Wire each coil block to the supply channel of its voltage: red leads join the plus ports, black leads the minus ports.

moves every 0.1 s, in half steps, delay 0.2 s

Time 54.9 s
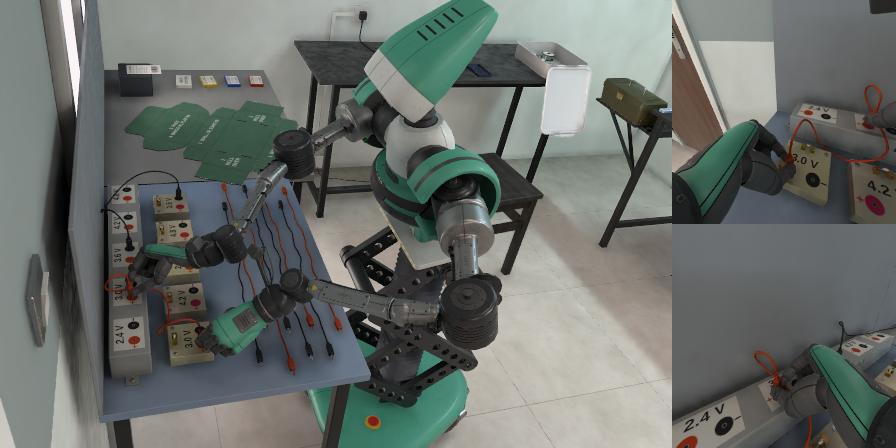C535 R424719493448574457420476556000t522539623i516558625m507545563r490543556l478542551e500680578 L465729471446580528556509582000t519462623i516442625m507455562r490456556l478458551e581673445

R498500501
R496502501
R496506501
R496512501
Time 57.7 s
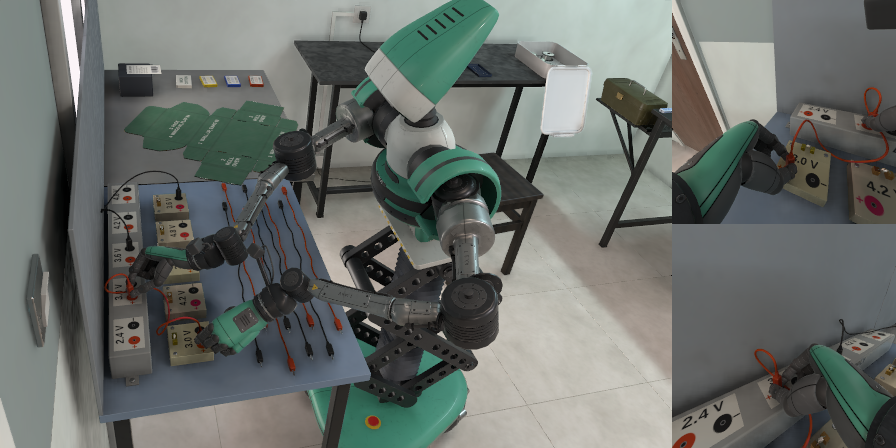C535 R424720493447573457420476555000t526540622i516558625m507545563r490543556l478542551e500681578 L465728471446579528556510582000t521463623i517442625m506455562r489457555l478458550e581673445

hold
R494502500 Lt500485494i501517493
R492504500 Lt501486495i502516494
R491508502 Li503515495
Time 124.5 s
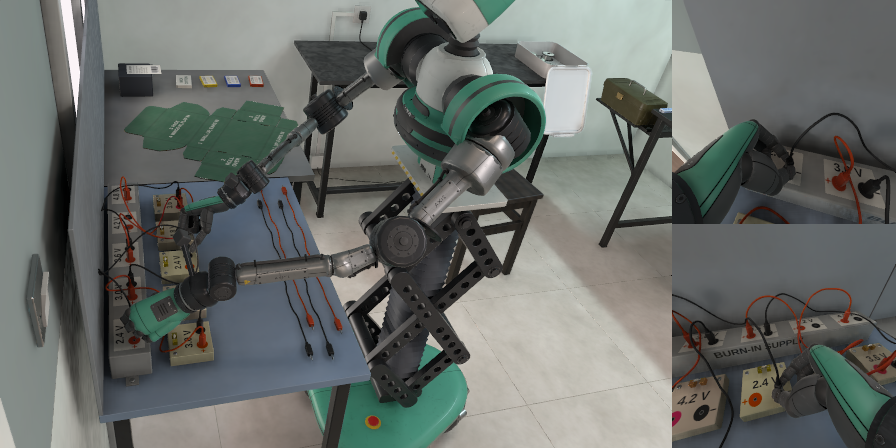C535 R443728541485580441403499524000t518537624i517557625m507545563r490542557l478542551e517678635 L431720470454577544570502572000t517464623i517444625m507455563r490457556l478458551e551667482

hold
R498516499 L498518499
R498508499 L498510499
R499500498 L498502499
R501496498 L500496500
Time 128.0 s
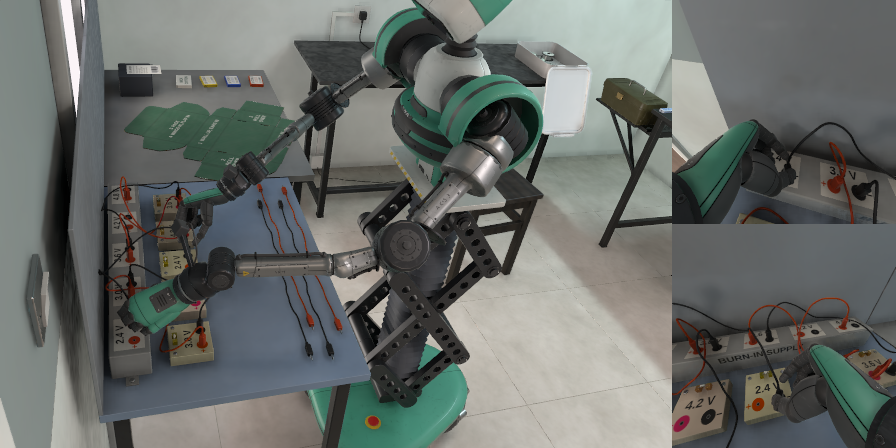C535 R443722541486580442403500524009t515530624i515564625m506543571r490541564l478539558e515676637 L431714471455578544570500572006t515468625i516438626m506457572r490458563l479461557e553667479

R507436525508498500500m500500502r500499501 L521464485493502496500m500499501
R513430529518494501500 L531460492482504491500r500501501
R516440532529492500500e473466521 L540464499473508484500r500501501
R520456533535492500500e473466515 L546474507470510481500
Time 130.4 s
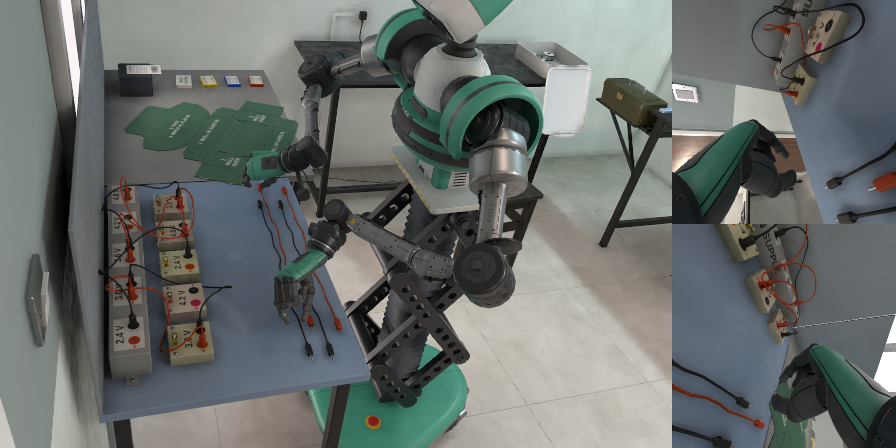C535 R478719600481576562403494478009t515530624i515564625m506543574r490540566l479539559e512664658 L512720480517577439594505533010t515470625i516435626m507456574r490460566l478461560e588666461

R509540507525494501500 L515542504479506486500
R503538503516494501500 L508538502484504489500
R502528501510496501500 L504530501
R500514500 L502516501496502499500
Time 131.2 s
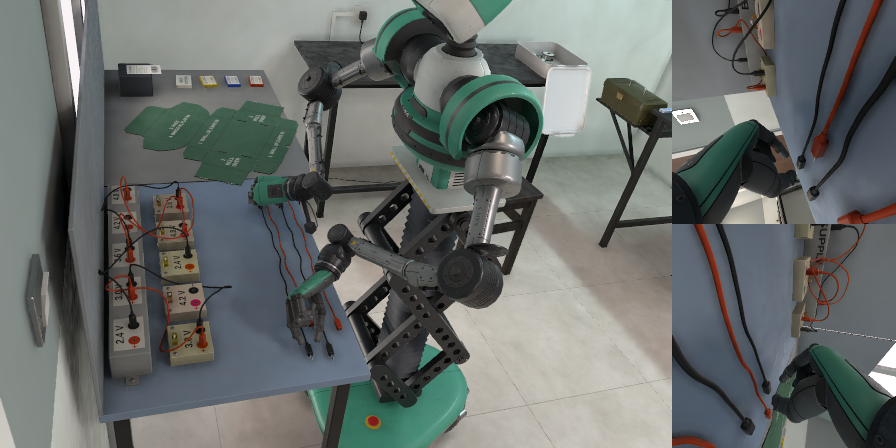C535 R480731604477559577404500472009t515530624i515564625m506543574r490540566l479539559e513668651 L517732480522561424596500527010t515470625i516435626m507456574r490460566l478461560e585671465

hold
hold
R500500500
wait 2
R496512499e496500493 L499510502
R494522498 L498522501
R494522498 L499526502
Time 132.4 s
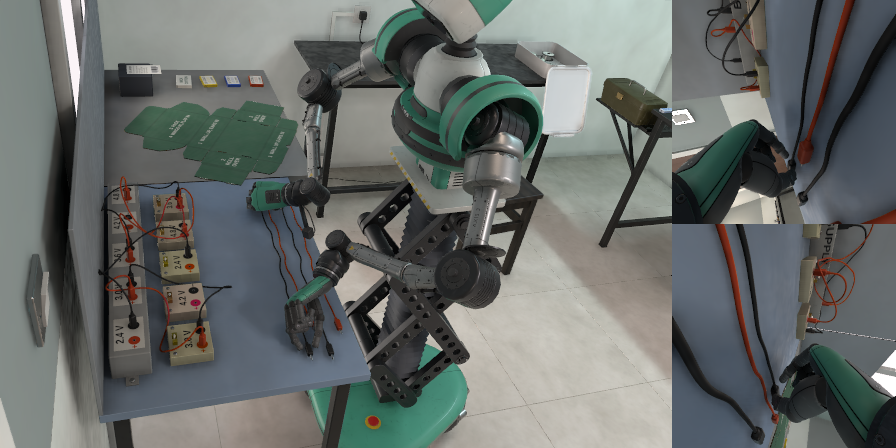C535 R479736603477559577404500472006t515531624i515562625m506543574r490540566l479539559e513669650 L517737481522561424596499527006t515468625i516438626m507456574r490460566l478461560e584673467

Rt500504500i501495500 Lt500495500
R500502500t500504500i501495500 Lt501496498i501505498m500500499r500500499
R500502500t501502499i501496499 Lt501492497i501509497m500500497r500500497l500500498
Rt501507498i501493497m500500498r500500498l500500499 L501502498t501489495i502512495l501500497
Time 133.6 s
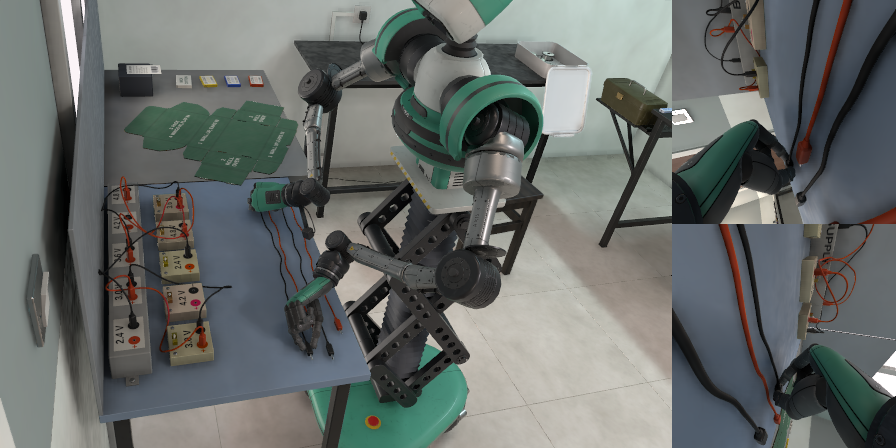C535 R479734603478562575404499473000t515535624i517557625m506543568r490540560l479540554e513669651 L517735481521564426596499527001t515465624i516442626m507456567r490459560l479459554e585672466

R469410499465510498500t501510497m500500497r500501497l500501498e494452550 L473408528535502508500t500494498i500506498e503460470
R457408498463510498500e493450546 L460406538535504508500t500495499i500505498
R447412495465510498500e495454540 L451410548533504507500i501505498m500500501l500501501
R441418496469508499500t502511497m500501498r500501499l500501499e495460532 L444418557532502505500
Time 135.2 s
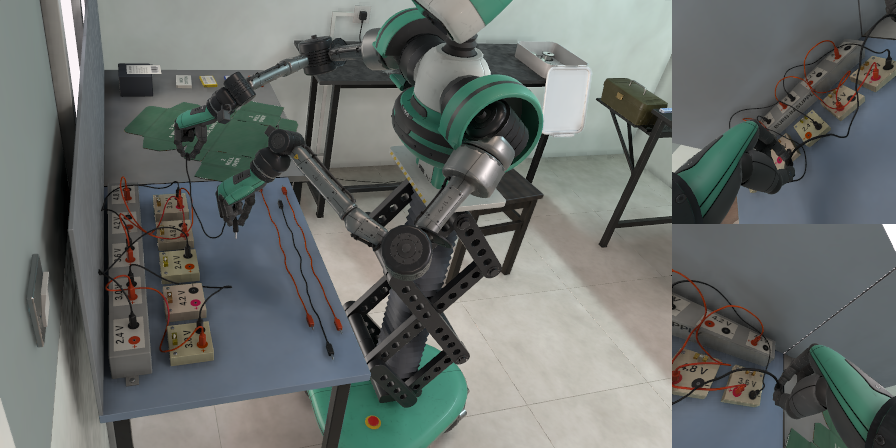C535 R429696595490599498401490504001t515535624i517557625m506545563r490543556l478542551e509650665 L468696532503600504599496516000t515464624i516442625m507456565r490458558l479459553e555671482

R419504491465508500500 L423508580533502509500m500500498l500499499
R421510492465510500500 L424514578533502509500r500500499
R424516491465510500500 L424524576535502508500
R427524492465510500500 L428536571535502508500
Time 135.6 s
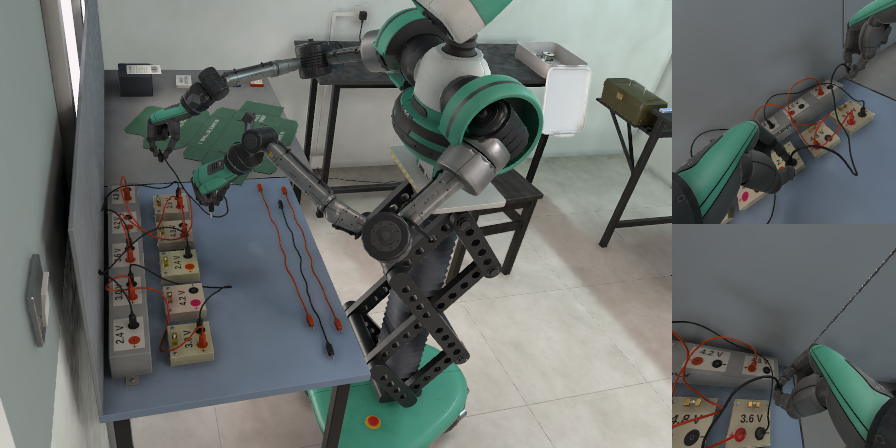C535 R412697593490596474401493513001t515535624i517557625m506545563r490543556l478542551e506653659 L452697549499596527599497513000t516464624i517442626m507455563r490457557l478458551e547672495

R436530492465510500500 L436548563537502509500
R447538495465510500500 L448558550537502510500
R461544497468508501500 L463568535531502509500
R476548497477506502500 L477576521523500507500
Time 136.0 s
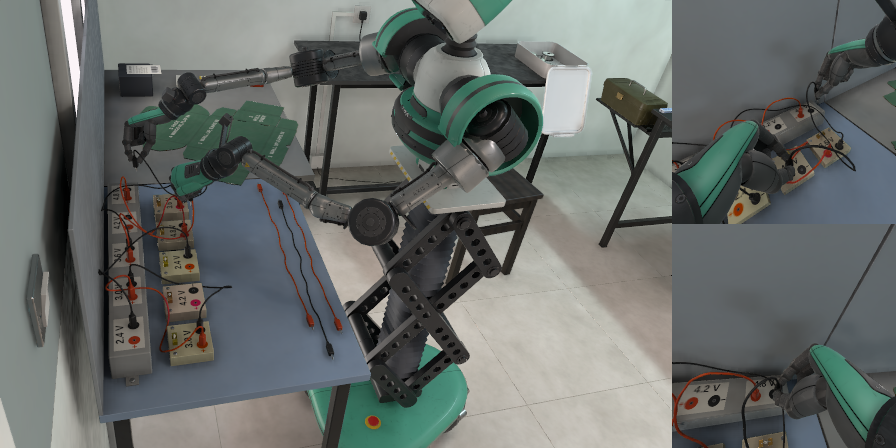C535 R399702591488587451402498520001t515535624i517557625m506545563r490543556l478542551e504656650 L439705564496586551599499510000t516464624i517442626m507455563r490457556l478458551e543672506

R490548497485504500500 L488574511513500504500
R496540499 L496566501t500489497i501512496
R500526500 L501546498
R501512498 L502524499t500490497i501510497
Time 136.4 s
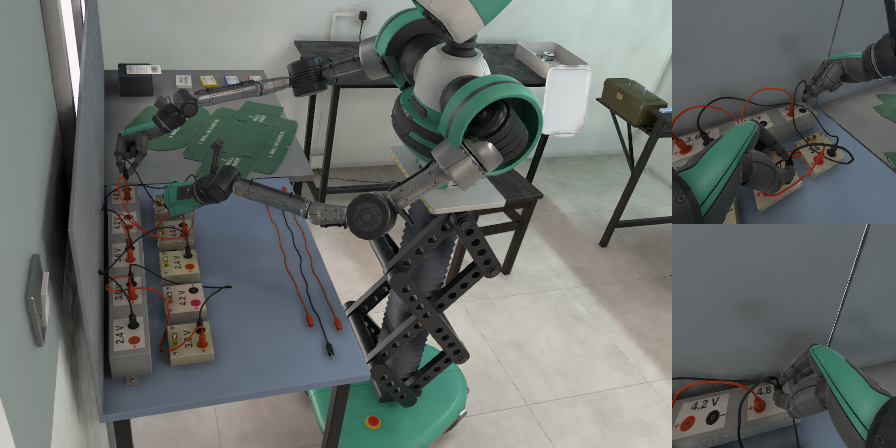C535 R395711590486580442403500523001t515535624i517557625m506545563r490543556l478542551e504659644 L435719567494580560600500510000t515464624i516442626m507455563r490457556l478458551e542673512

R502504501 Lt501491497
Lt501494498i501506498m500500501l500501500
L501500498m500500502r500501501l500501501
R500500500 Lm499500503r500501502l501501502
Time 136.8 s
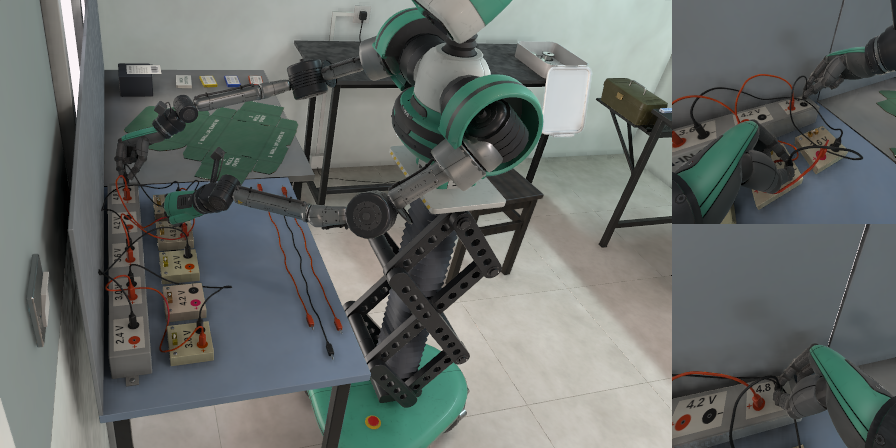C535 R395712590486580442403500523001t515535624i517557625m506545563r490543556l478542551e504660643 L436722567494580560600501510001t514464624i516442626m507455563r490457556l478458551e543674513

R499502502t503511497 L499502498504500501500
R499504502 L499504498508500500500
R499504502 L499506498e496496493
R500506500 L500508500m500500501r500500501l500500501e495494490
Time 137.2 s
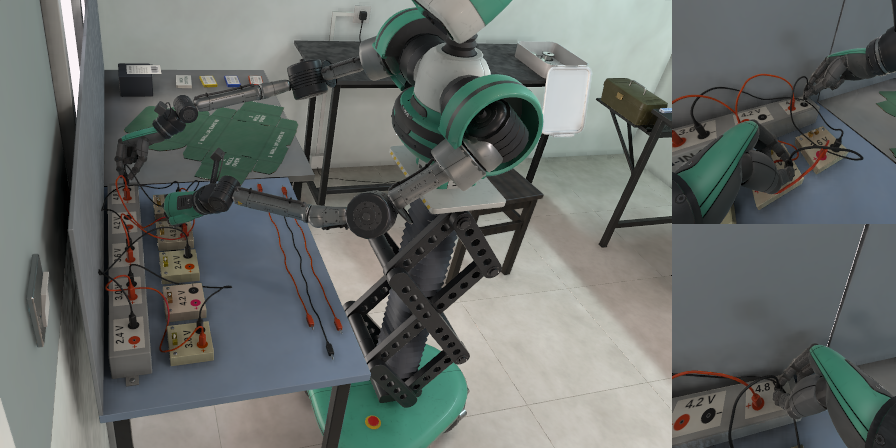C535 R395713591486580442403500524001t516535624i517557625m506545563r490543556l478542551e504660643 L435722567493578562599500510001t515465624i516442626m506456565r490458558l479459553e543674513

R500510500 L501512498e493494494
R500514500 L500514500e496494499
R500512500 L500510500
L501508498i501507498
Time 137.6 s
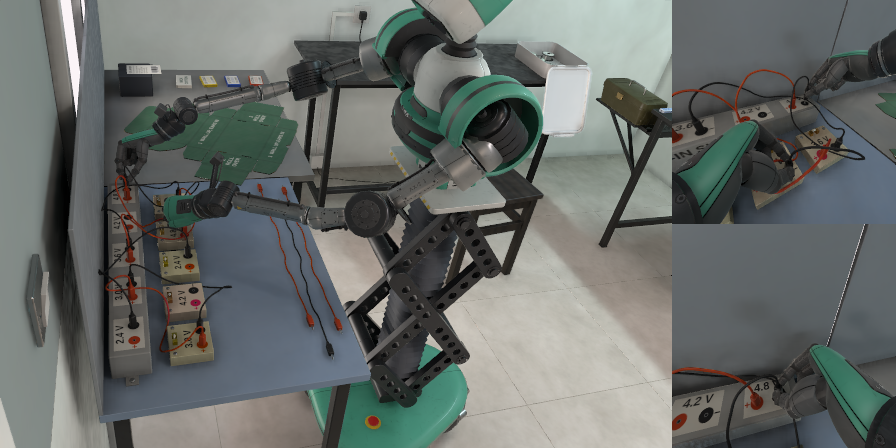C535 R395715591486580442403500523001t517535624i517557625m506545563r490543556l478542551e504660642 L435724567494577563600500510001t515464624i516442626m506456566r490458559l478459554e542672512

Lt500492498i501508498
Lt501491497i502509497m500500499r500500499l500500499
Lt501490497i502511497m500500498r500499498l500500498
Rt502520492i503480492m500500501r499499501l501500501 Lt502481493i503519492m500500499r500500499l501500499
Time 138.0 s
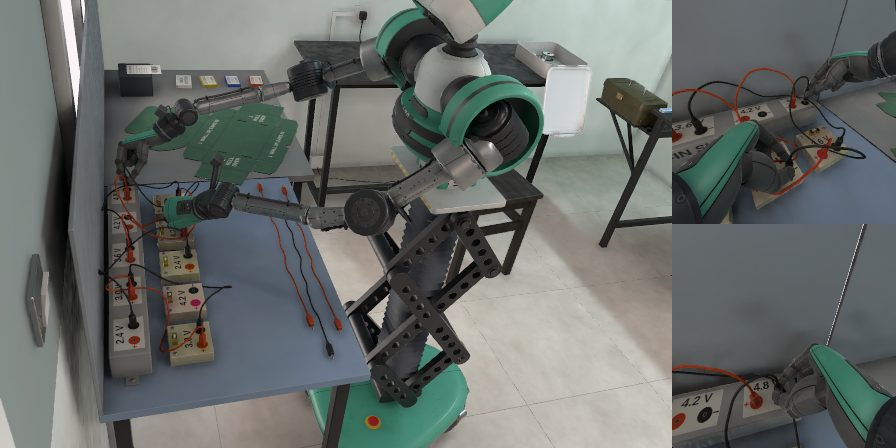C535 R395715591486580442403500524001t517535624i517557625m506545563r490543556l478542551e504660642 L435724567493578563600501510001t515464624i516442626m506456566r490458559l478459554e541672512

R502506501t503531485i506470484 L502506501t503469486i505530485
R502508501t503535482i506466481 L502508501t505463481i507535479r500500499
R500510500i506466480r500501500 L502510501m500500499l500499499
R500514500m500500499r500501499l500500499 L500514500r500499498
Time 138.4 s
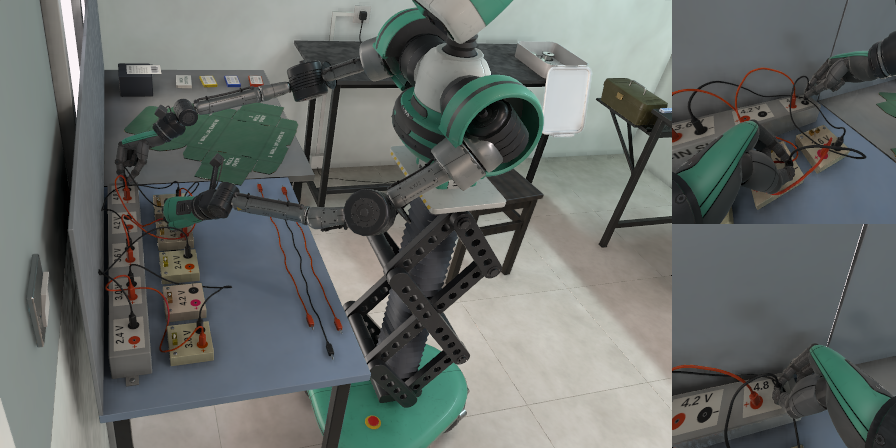C535 R395715591486580442403500524000t517537624i516557625m506545564r490542557l478541552e504660642 L435725567493578563600501510000t515463624i516443625m506455564r490458558l479459552e541672512

R500520500 L501518498
R502522501 L501522498e496496501
R502526501 L503528497e496494499
R502532501 L501530496e496494501
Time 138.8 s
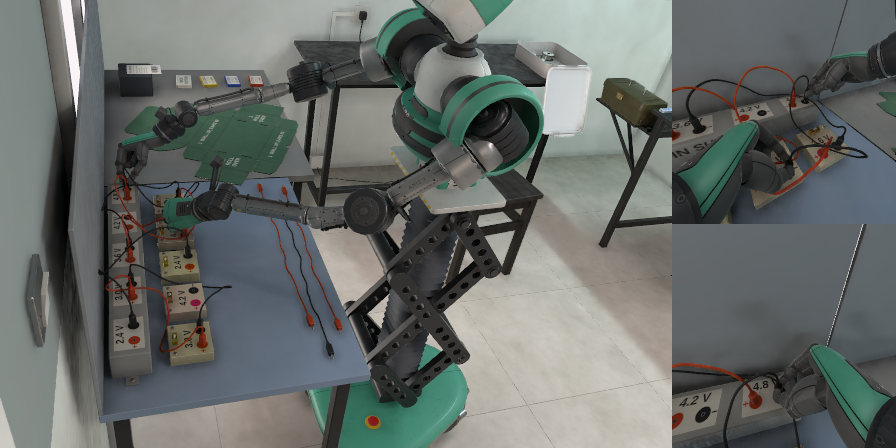C535 R395716591485580441403499524000t517537624i516557625m506545563r490543556l478541551e504661641 L435726567493577563600501510000t515463624i516443625m506455563r490457556l478458551e541672513

R500534500 L501532496e497498503
R501534498 L501532498e499500504
hold
hold
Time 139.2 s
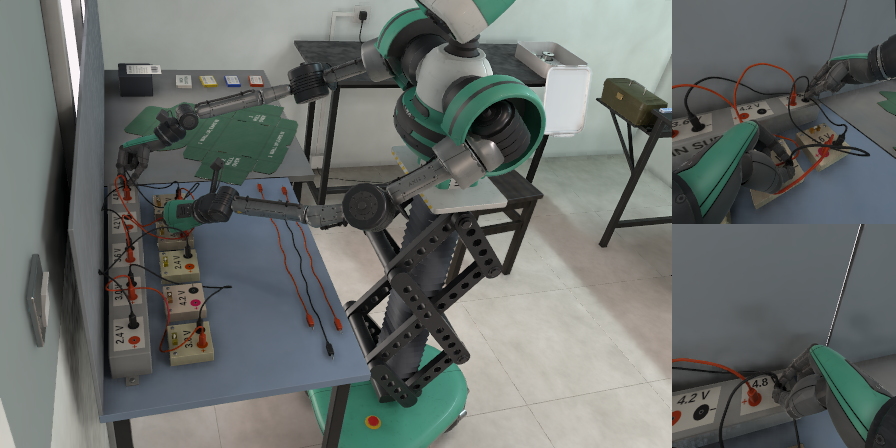C535 R395718591485579441403499524000t518537624i516557625m506545563r490543556l478541551e504661639 L435727567493577563600501510000t516463624i516444625m507455562r490457556l478458551e539670513

hold
R500520500 L501518498
R500512500 L501510498
R500506500 L501502498
R501500498 L502494499
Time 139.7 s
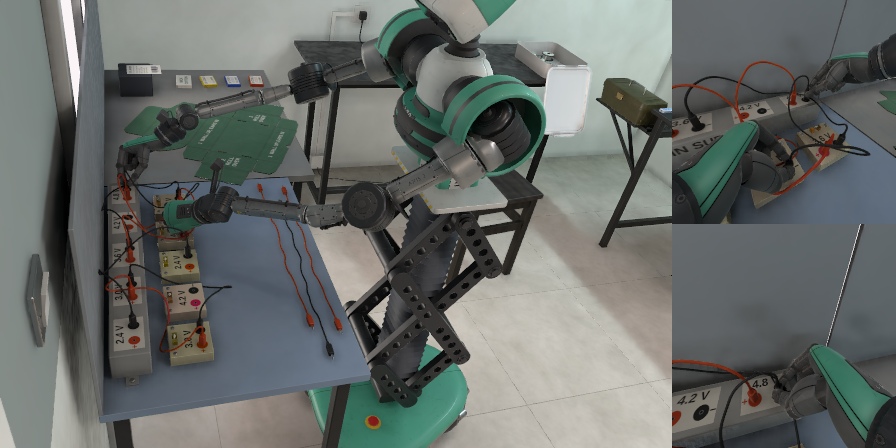C535 R395718591485579441403499524000t518537624i516557625m506545563r490543556l478541551e504661640 L435727567493578562600501510000t516463624i516444625m507455563r490457556l478458551e539670512

R501498498 L502494499
hold
hold
L501498498500500500500
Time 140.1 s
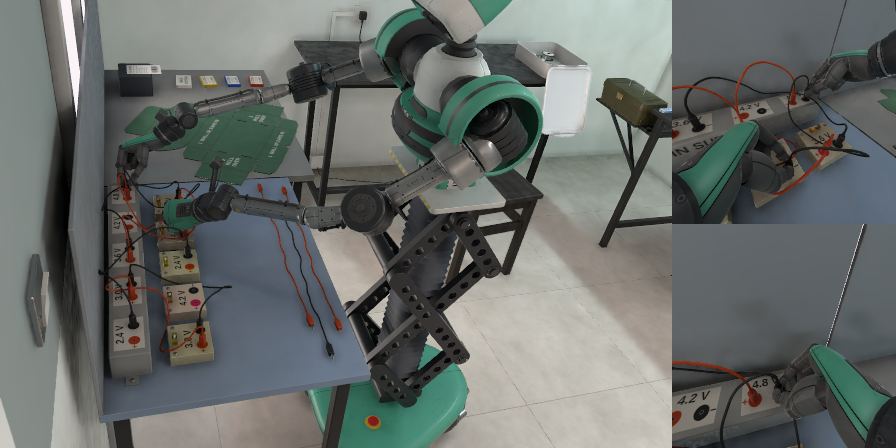C535 R395717591486580442403500523000t517536624i516557625m506545563r490543556l478541551e504661641 L435727567494578562600500510000t514463624i516443625m507455563r490457556l478458551e540671511

hold
hold
hold
Rt503530486i506470485 Li507535480l500500499
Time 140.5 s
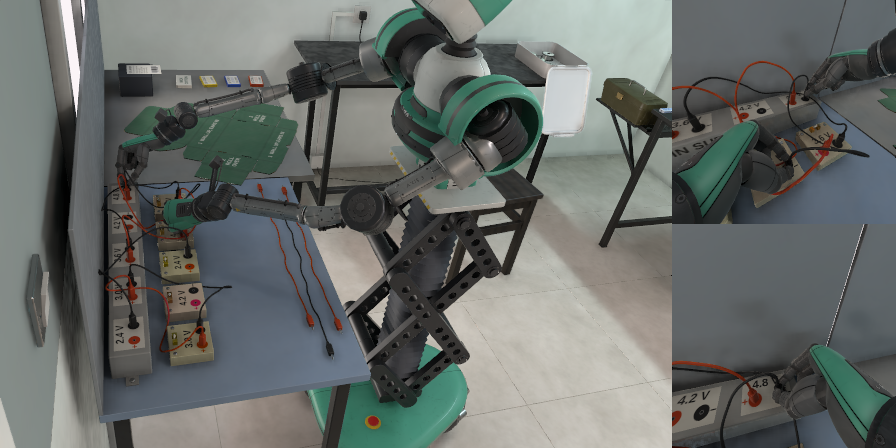C535 R395717591486580442403500524000t517536624i516557625m506545563r490543556l478541551e504661641 L435727567495578562600500509000t514463624i516443625m507455563r490457556l478458551e540670511

Rt501513495i502487495 Lt505470486i506529485m500500501r500500501l500501501
Rt500499500i500501500 L501496498504498501500t503488495i502511495m500500502r500501502l500500503
Rt500499500 Lt501504500i499496500m500503508r500503507l501503506
Rt500499500i500501500 Lt501507500i499493500m500501509r500502508l501502506
Rt500499500i500502500 Lt502508500i499492500m499501509
Rt500496500i499504500m500500501 Li499495500m499499507
Rt499495500i499505500m500498504r500500503l501498503 Lt501502500r500500502l500500502
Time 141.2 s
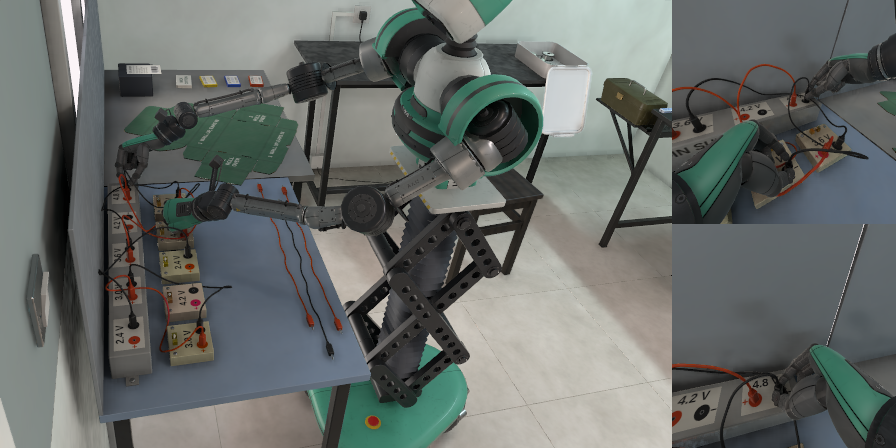C535 R395717591486580442403500523003t517534624i516560625m506545563r490543556l478541551e504661641 L435726567493578563599500510008t515470624i515437625m507457571r490460564l479461558e540670510

Rt499496500m500499507r500497506l501498505 L502504501500500500500t500499500i500501500m500499505
Ri500502500m500499505r500499504l500499504 L502504501i500501500
Rr500498506l500500502 Lm500499504
Rm500500502r500499505l500500502
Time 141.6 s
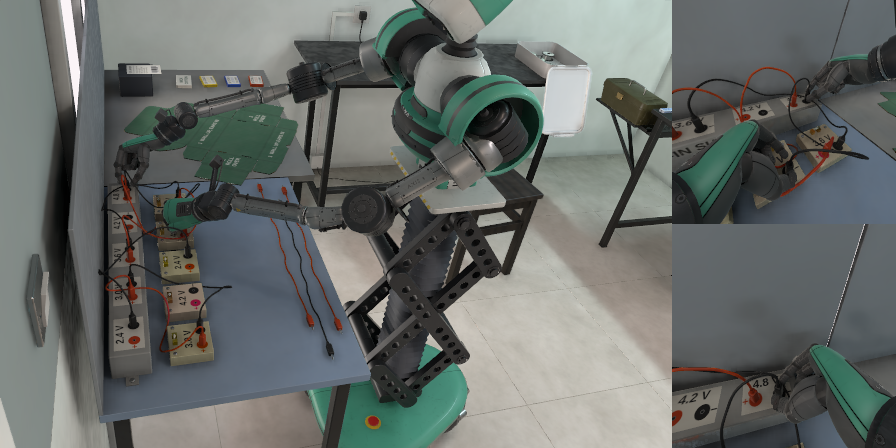C535 R395717591486580442403500523010t516529624i515565625m507543569r490541561l478539555e504661641 L435725567493578563599500510010t515471624i515436625m506457575r490460566l479461560e540671510

Rm500500502r500498503 L502502501
R502488507m500500502r500500502 L502482494m499499502
R504470516m500500502l501500502 L502452486m499499501
R510454522508498500500m500500502 L509426476492500498500
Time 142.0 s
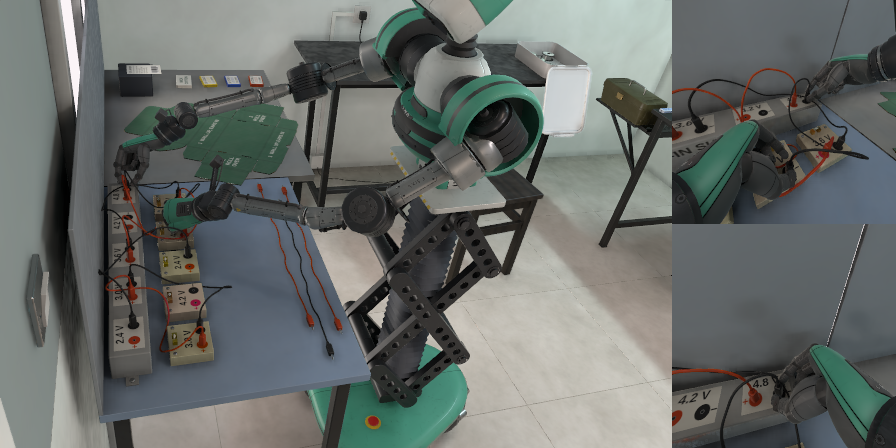C535 R395717591486580442403500523010t516529624i515565625m507543571r490540565l478539557e504661642 L435724566493578563599500510010t515471624i515436625m506456577r490460566l479461560e541671509

R521448523518496501500m500500502 L518410472482498497500m500500498
R534454520527494501500m500500502l500500501 L532422468473498494500
R545466517533490501500m500501502 L543440467467498493500m501501498
R558480517537490500500 L557464460463498491500
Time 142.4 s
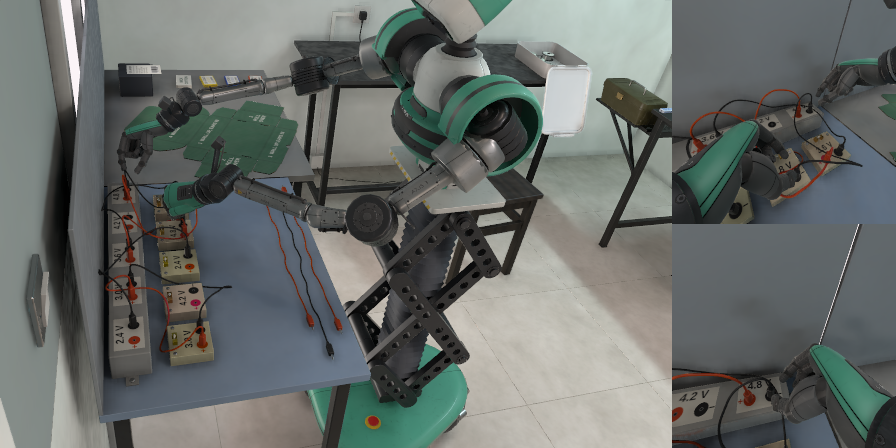C535 R399708596486586451402497521010t516529624i515565625m507543573r490540566l479539559e506658651 L439709560494584554599499512010t515471624i515436625m506456576r490460566l479461560e542669499

R567488519539490501500 L570480453461496491500
R579496523539488501500 L580492446461496491500m500500499
R584498526539488501500 L585496443461498491500
R588500527540488499500e523480550 L587500442461498491500e528490446
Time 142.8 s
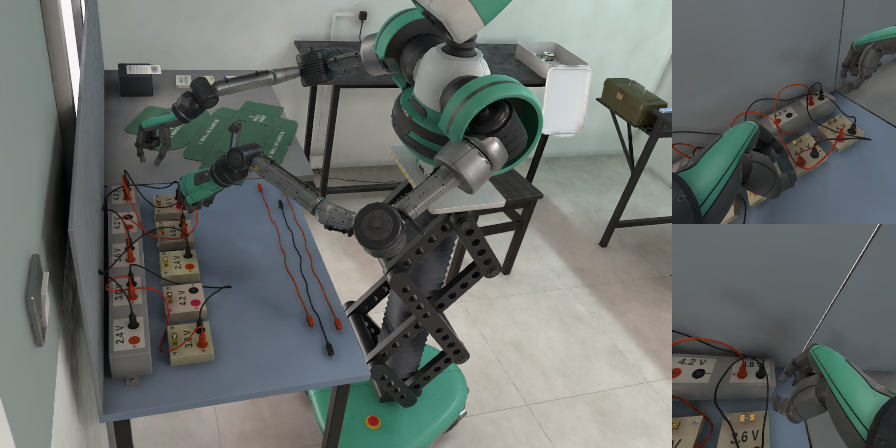C535 R412705600488596474401491513010t516529624i515565625m507543574r490540566l478539559e510656662 L452704550498595531599498515010t515471624i515436625m507456575r490460566l479461560e546668489

R588500527540490499500e522478546 L586500439461498491500
R588500527540490499500e522480540 L586500439461496491500
R588502525540490499500e522484533 L586500439461496491500
R588504525540488499500 L587504442460496488500
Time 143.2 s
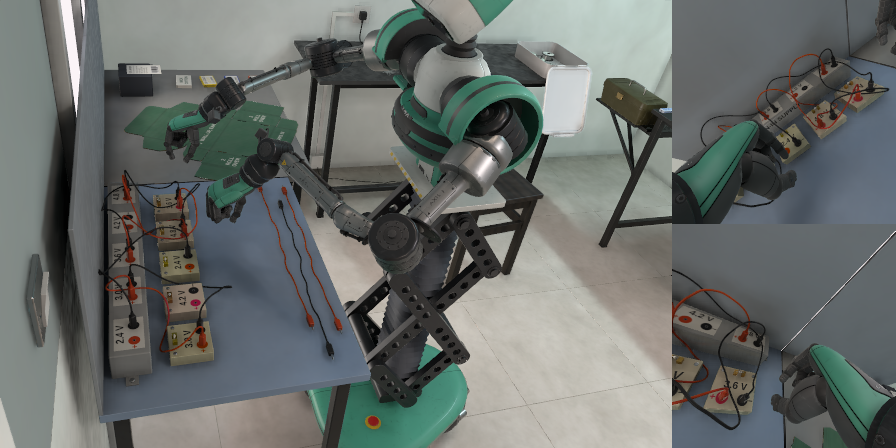C535 R430705607488599501401488503010t516529624i515565625m507543574r490540566l478539559e515652671 L469704537502600505598497518010t515471624i515436625m506456574r490460566l479461560e553666479

R588506527540488499500 L588506440460498488500
R588512527540490499500 L588512440460498488500
R588520527540490499500 L586520439459496490500
R588530525540490499500 L586530439461496491500
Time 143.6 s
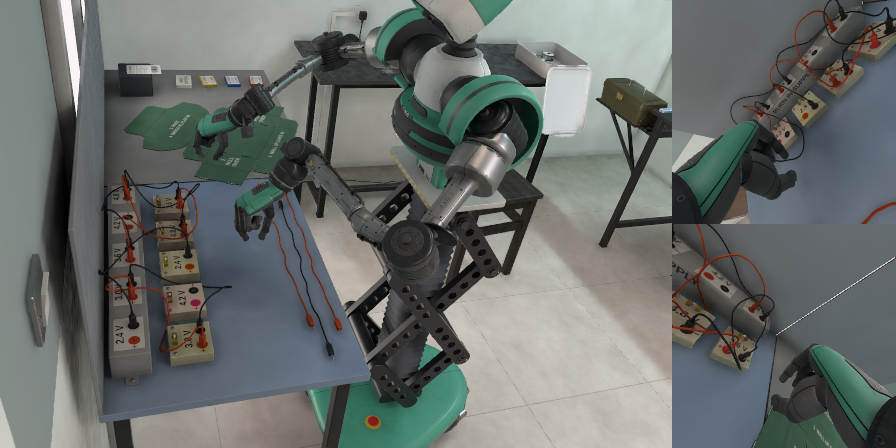C535 R448706613487596527401488493010t516529624i515565625m507543574r490540566l478539559e519650677 L487705524508597478598497521010t515471624i515436625m506456574r490460566l479461560e559665472

R586538527539490501500 L586540439461496491500
R582550526539490501500 L583552443460496488500e530500482
R578558525540490499500 L575558449460496488500
R565562519540490499500 L562562457461496491500
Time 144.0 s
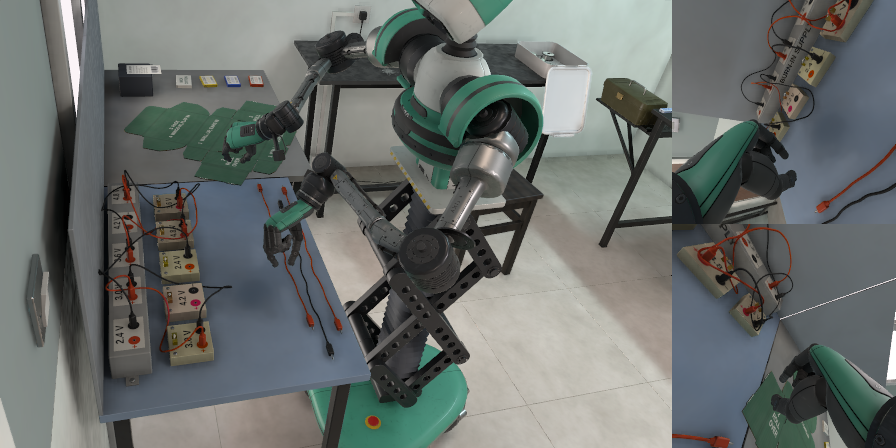C535 R465713620483585550402491483010t516529624i515565625m507543574r490540566l478539559e523653679 L504713511514587453597498524010t515471624i515436625m506456574r490460566l479461560e566664467

R552560513539490501500e496536476 L551564467463496491500
R537554509535490502500 L536554477467496493500
R525544507531492501500 L523546486471498494500
R513538504523494500500 L510538493476498495500
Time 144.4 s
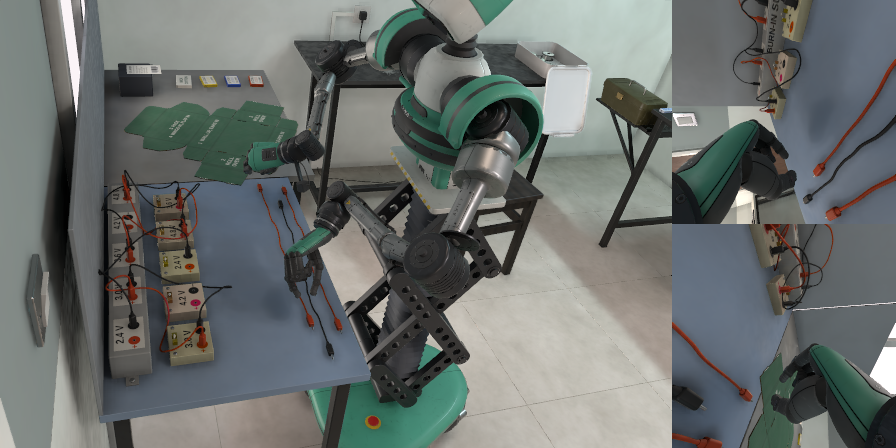C535 R476724623478569570404496474010t516529624i515565625m507543574r490540566l478539559e523660674 L515724503520572433596499527010t515471624i515436625m506456574r490460566l479461560e568668469

R506536500516496501500 L505538497485498496500
R502526499 L502526499492498498500
R502512499502500499500 L502512501496500499500
R500502500
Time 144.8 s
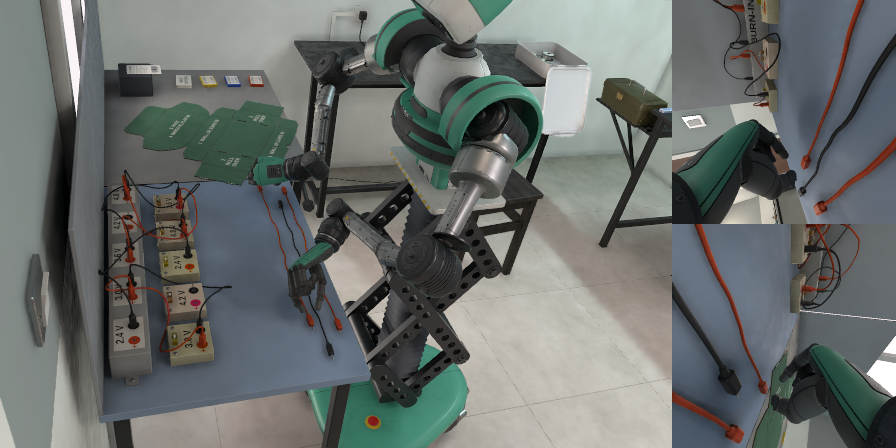C535 R478731624476559577404499471010t516529624i515565625m507543574r490540566l478539559e523664670 L517731501523562425596500529010t515471624i515436625m506456574r490460566l479461560e567672473

hold
hold
hold
R499510502 L496514499
R499520502 L494528500
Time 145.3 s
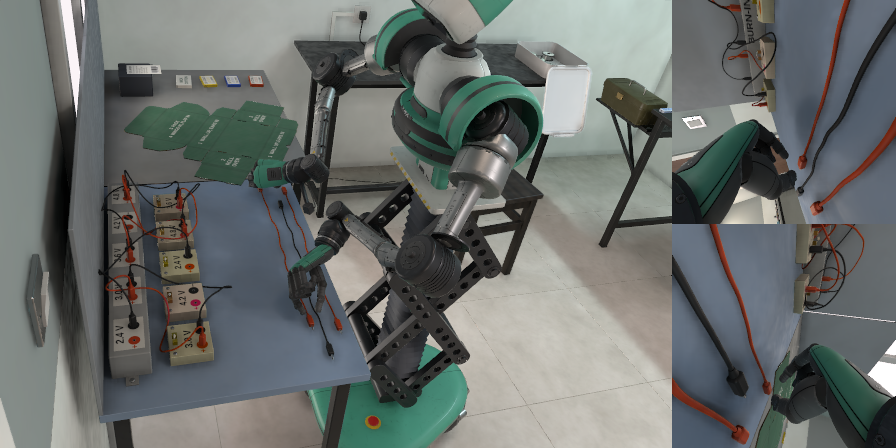C535 R478731624477559577404500471010t516529624i515565625m507543574r490540566l478539559e523665670 L517731502522562424596500528010t515471624i515436625m506456574r490460566l479461560e567672473

R499524502 L496530501
R500518500t499502500i500497500 L498520499t500499500i500502500
R500512500t499504500i500495500 L500512500t500496500i501504500
R501508498i500495500 L500506500
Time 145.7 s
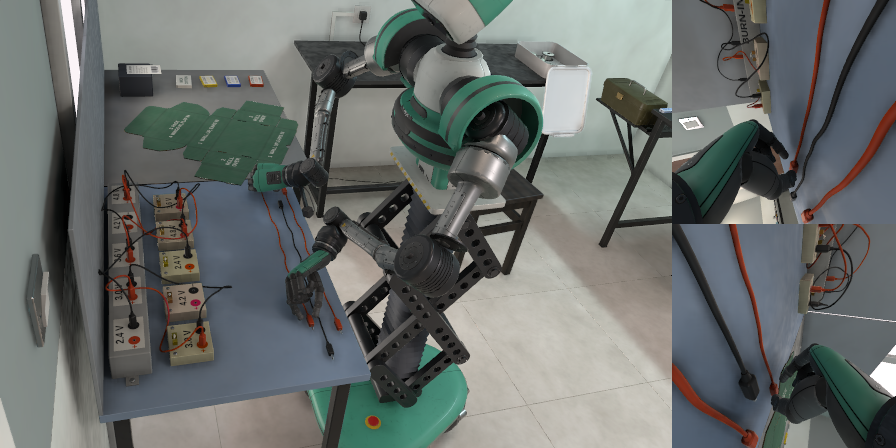C535 R477735625477559577404500471009t515529624i515564625m507543574r490540566l478539559e523666669 L516736502522562424596500528009t515471624i515437625m506456574r490460566l479461560e566674475

Rt500504500i500495500 L500504500i501504500
Rt500503500i500495500 Lt500497500i500504500
Rt500503500i501495500 Lt500497500i500504500
Rt500501500i500497499 Lt500497500i500505500
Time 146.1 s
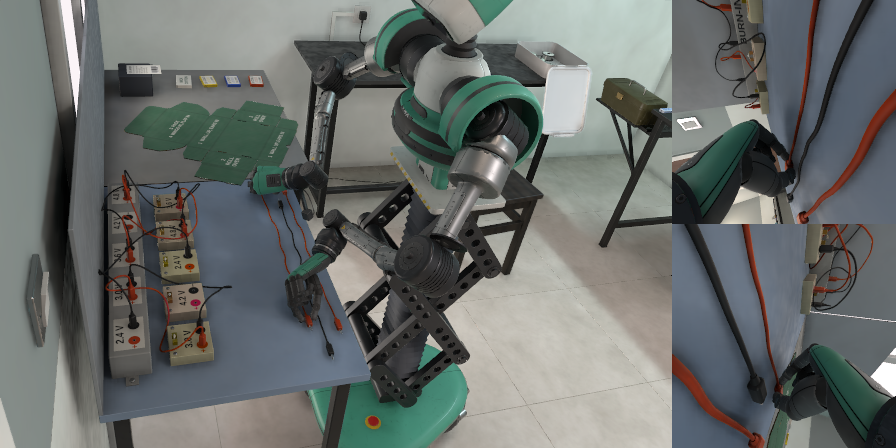C535 R478736624477559577404500471003t515533624i516559626m507543574r490540566l478539559e523667669 L516737501522562424596500528004t515467624i516441626m506456574r490460566l479461560e566674476

Rt501505498i501494497m500500498r500500499l501500499 Lt500498500i500503499
Rt502510497i502490496m500500497r500500497l501500497 Lt501494498i501507497m500500498r500500498l500500498
Rt502512496i502490496m500500497 Lt501490496i502511495m500500497r500500497l501500497
R500500500t501511497m500500497r500500497l501500497 Lt501490496m500500497
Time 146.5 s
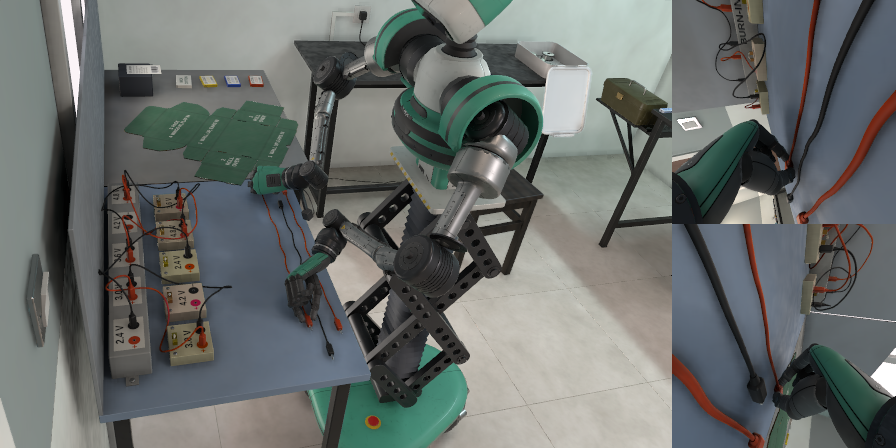C535 R478736624477559577404500471001t515534624i516557625m507544573r490540565l479539558e523667669 L516737502522562424596500528002t515466624i516442626m506456574r490460566l478461559e566674476

Rm500500497r500500497l501500498 Lt501489497m500500497r500500497l501499497
R500488500496500499500i501490497m500500497l500500498 L500490500504498501500t501490497m500500497r500500497e498490491
R500464500488502499500m500500497r500500497l500500498 L501466498510496507500i502511497m500500497r500500497l500500498e504482480
R492438498480504498500 L497438497517494513500t501492498i501509498m500500497r500500497l500500498e511474468
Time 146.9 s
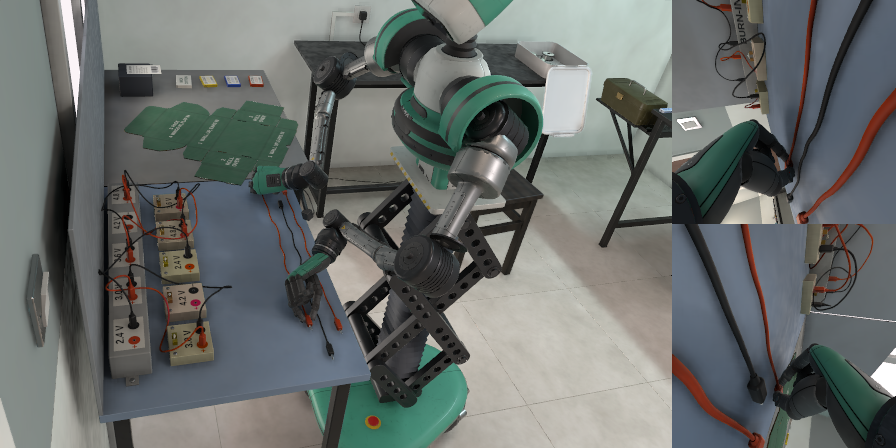C535 R478736624477560576404500471001t515534624i516557625m507544569r490540561l479540555e523666669 L516737502522562425596500529001t515465624i516443625m507456570r490460562l479460556e566674475

R486422490472506496500m500500497r500501497l500501498 L491418495524490519500t501495499i501505499m500500497l500500498e517470461
R474410480466506496500 L481406494529488521500t501496499m500500497r500499498l500499498e515466461
R461404468462506495500m500500497r500501498l500501498 L470402496531486521500t501494499i501506498e512466464
R452406457464508496500 L462404495529488521500t501492498i501507497m500500498l500499499e508468473
